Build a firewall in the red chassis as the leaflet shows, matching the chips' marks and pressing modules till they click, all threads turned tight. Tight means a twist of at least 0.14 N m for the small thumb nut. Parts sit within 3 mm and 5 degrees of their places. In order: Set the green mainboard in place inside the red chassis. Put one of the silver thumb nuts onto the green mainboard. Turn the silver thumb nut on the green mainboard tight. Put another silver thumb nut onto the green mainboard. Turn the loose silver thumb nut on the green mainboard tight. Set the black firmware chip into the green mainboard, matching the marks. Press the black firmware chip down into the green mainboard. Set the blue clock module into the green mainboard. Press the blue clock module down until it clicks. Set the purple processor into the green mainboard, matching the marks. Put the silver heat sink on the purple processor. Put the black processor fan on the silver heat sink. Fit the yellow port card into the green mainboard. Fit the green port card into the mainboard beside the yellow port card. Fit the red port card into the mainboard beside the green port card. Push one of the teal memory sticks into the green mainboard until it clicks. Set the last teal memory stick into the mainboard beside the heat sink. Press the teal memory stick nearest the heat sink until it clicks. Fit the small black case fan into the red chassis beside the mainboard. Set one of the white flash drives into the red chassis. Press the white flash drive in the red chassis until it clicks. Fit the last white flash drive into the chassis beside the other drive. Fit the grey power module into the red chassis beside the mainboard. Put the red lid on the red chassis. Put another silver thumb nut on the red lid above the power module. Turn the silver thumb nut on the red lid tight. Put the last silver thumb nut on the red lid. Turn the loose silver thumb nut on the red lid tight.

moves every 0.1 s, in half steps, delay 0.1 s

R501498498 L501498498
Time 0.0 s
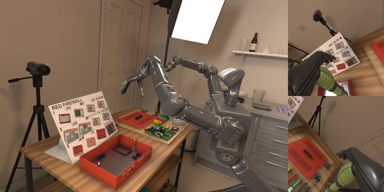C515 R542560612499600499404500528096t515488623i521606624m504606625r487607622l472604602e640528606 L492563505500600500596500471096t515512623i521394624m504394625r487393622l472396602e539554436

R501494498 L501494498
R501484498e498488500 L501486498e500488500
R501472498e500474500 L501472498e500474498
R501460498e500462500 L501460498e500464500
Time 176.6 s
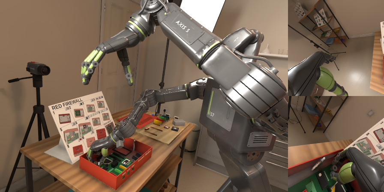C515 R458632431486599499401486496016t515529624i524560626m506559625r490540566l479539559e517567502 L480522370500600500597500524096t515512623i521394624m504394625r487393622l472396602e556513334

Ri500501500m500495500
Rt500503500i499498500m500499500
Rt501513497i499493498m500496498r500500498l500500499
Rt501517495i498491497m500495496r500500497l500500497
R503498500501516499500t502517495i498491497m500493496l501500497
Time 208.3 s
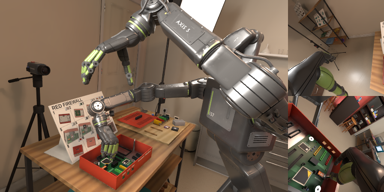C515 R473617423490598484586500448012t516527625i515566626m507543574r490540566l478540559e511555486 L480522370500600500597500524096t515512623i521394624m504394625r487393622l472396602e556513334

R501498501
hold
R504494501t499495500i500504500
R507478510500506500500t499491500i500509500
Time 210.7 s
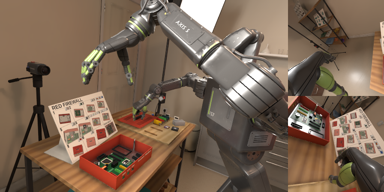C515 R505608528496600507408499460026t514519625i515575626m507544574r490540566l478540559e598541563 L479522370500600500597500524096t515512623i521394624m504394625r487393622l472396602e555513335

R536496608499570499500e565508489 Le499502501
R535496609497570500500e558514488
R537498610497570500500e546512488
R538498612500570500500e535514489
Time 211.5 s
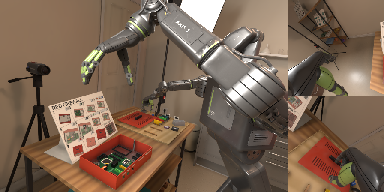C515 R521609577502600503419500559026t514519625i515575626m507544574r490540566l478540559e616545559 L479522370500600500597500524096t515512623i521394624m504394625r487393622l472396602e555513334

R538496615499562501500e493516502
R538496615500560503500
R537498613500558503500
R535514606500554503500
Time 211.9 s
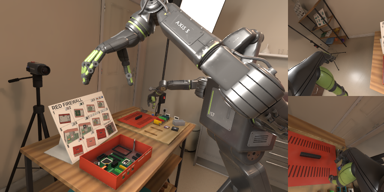C515 R529609602501600500454500589026t514519625i515575626m507544574r490540566l478540559e613547560 L480522370500600500597500524096t515512623i521394624m504394625r487393622l472396602e555513335

R533528599501550501500
R526542581501540501500
R519552559501528501500e458516507
R511552532501516501500e469518504
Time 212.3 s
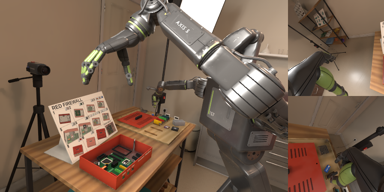C515 R535616622500600499487501599026t514519625i515575626m507544574r490540566l478540559e604549562 L479522370500600500597500524096t515512623i521394624m504394625r487393622l472396602e555513334

R503542514501508501500
R502522504
R501504499
R503498497
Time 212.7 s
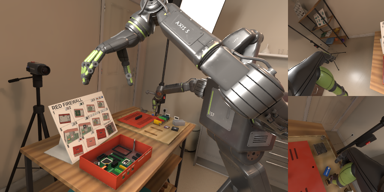C515 R536624626499600500493500600026t514519625i515575626m507544574r490540566l478540559e601551562 L479522370500600500597500524096t515512623i521394624m504394625r487393622l472396602e555513335

hold
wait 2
R500498497
R500498494
hold
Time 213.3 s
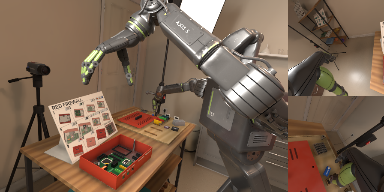C515 R536624625499600500492500600026t514519625i515575626m507544574r490540566l478540559e601551562 L479522370500600500597500524096t515512623i521394624m504394625r487393622l472396602e555513335

hold
hold
R503512500
R503526500500502500500
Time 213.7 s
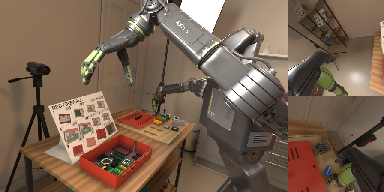C515 R536626625499600500492500600026t514519625i515575626m507544574r490540566l478540559e601551562 L480522370500600500597500524096t515512623i521394624m504394625r487393622l472396602e555513335

R500534500
R500534500
R501532499
R503526497
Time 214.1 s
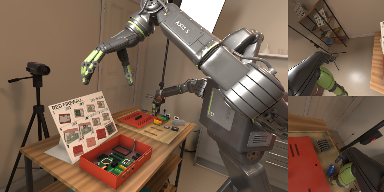C515 R536634625500600500493500600026t514519625i515575626m507544574r490540566l478540559e597552562 L479522370500600500597500524096t515512623i521394624m504394625r487393622l472396602e555513335

R501514496500500500500
hold
Rt501500499
hold
Ri500499499
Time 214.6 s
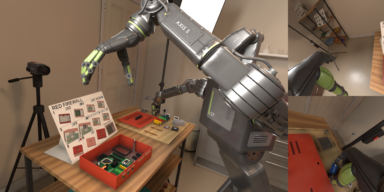C515 R536636625500600500493500600026t515519624i515575625m507544574r490540566l478540559e596553562 L479522370500600500597500524096t515512623i521394624m504394625r487393622l472396602e555513335

hold
R504502498
hold
Rt500504500i500497500
Rt500509499i501491499m500500498r500500498l501500498
Rt501515498i502485498m500500497r500500497
Rm500500497l501500497
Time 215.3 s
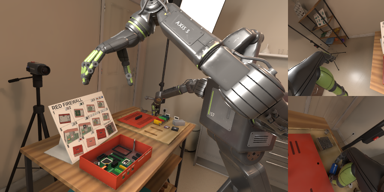C515 R536636625499600500493500600017t515525623i516569624m507544572r490540564l479540558e596553562 L480522370500600500597500524096t515512623i521394624m504394625r487393622l472396602e555513335

Rt500506500i500495500m500500497r500500497
Rt500502500i500499500m500500497r500500497l500500498
Rt500508499i500493499m500500497l500500498
Rt502515496i502486496m500500497r500500497l500500498
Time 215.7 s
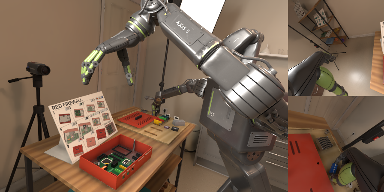C515 R536636625499600500493500600016t515525624i515568625m507544568r490540561l479540555e596553562 L480522370500600500597500524096t515512623i521394624m504394625r487393622l472396602e555513335

Rt502518495i502482495m500500497l500501498
Rt502521494i503481494m500500497r500501497l500501498
R503498497m500500497l500501498
R503494497m500501498l500501498
R501488499i502481494m500501498r500501498
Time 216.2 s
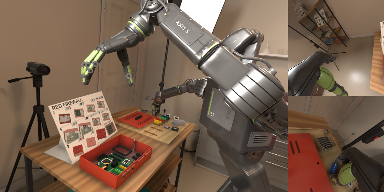C515 R536636625500600500493500600014t515527624i516568625m507544564r490541558l478541552e596553562 L479522370500600500597500524096t515512623i521394624m504394625r487393622l472396602e555513335

R503480500
R504470498
R503462497r499502499
R500458497
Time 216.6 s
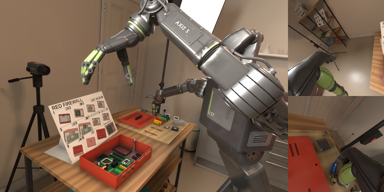C515 R536630625500600500493500600015t515527624i516568625m507545563r490542556l478541551e598551562 L479522370500600500597500524096t515512623i521394624m504394625r487393622l472396602e555513335

R501460499
R503476500
hold
R501496499
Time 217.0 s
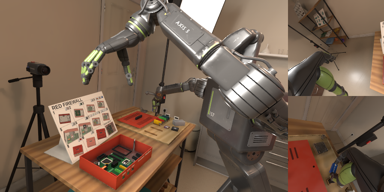C515 R536625625500600500493500600015t515527624i516568625m507545563r490543556l478542551e600550562 L480522370500600500597500524096t515512623i521394624m504394625r487393622l472396602e555513335

hold
R501492496
R501474493e510504498
R500452489500498500500
R496436469500492500500
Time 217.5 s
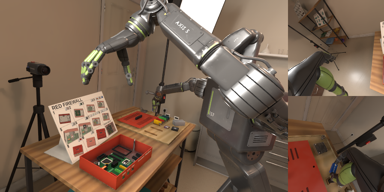C515 R536622624499600500493500600015t515527624i516568625m507545563r490543556l478542551e603550562 L479522370500600500597500524096t515512623i521394624m504394625r487393622l472396602e555513335

R489434441500486500500
R483444416500478500500
R478460397500472500500
R475480386500468500500e529500492
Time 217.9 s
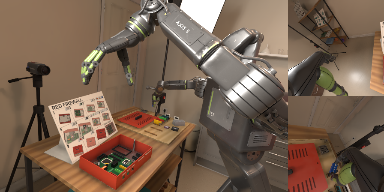C515 R533609611500600500480500598015t515527624i516568625m507545563r490543556l478542551e611547560 L480522370500600500597500524096t515512623i521394624m504394625r487393622l472396602e555513335

R473494382497466500500e522502494
R472498381497464500500e515502495
R474498381499462501500e508498497
R474500381499460501500e501500499
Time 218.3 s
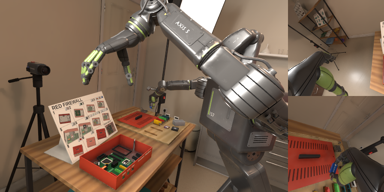C515 R526608586499600500456499590015t515527624i516568625m507545563r490543556l478542551e615547559 L480522370500600500597500524096t515512623i521394624m504394625r487393622l472396602e555513335

R474500381499458499500e493502502
R473498382497456500500
R473498382499456501500
R473500382499454501500
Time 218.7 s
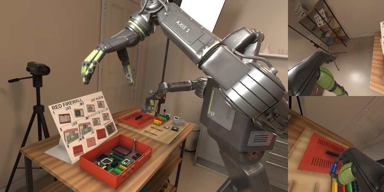C515 R521608560499600500430499572015t515527624i516568625m507545563r490543556l478542551e612546560 L480522370500600500597500524096t515512623i521394624m504394625r487393622l472396602e555513334

R475498383497452500500e464496510
R475498383499450499500e452500510
R475498383500448500500e447502510
R475496383499446501500
